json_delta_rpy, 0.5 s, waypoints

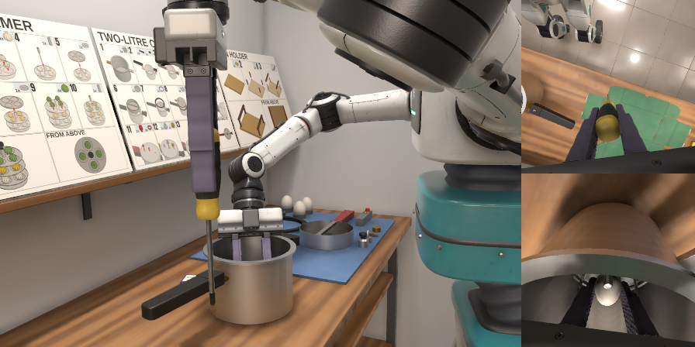R 428 2 41, -17 47 -87, -94 -35 0, 41. L 381 330 328, 0 0 -100, -26 97 0, 29. Base. Camera 194 789 412, 26 -95 -16, -97 -26 -3

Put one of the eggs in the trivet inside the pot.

{"right": {"position": {"x": 0.1, "y": -0.1, "z": 6.7}, "rotation": {"roll": -0.1, "pitch": 0.0, "yaw": -0.1}, "grip": 0.40}, "left": {"position": {"x": 0.2, "y": -0.2, "z": 0.5}, "grip": 0.00}}
